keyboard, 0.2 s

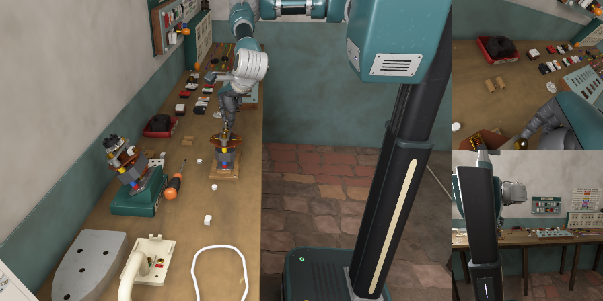R 3 441 921, 0 100 0, -40 0 91, 4, tips 11 32 124, 16 58 125, 7 44 67, -10 40 60, -21 40 54. Base. Camera 1375, 0 51 86, 100 0 0

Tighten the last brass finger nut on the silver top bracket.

> r1 e2 z2 thumb 1 -3 0 index 0 2 1
